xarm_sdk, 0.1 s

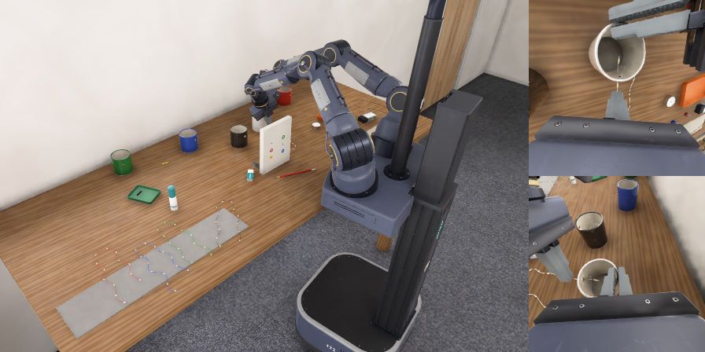R 682 -99 78, 10 76 -64, 99 -13 0, 6. L 581 -71 62, -5 -38 -93, -33 -87 37, 0. Base. Camera -390 1233 1011, 48 -63 -61, -79 -61 1
right.set_servo_cartesian([682.4, -99.5, 77.7, 180.0, -50.1, 82.5])
right.set_gripper_position(46)
left.set_servo_cartesian([580.7, -71.0, 62.2, 158.2, -4.6, -19.1])
left.set_gripper_position(0)
base.move(0.0, 0.0, 0.0)

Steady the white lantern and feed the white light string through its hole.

right.set_servo_cartesian([681.9, -99.0, 77.7, 180.0, -50.1, 82.4])
right.set_gripper_position(42)
left.set_servo_cartesian([592.0, -74.3, 62.2, 158.3, -8.7, -19.1])
base.move(0.1, -0.1, 0.0)
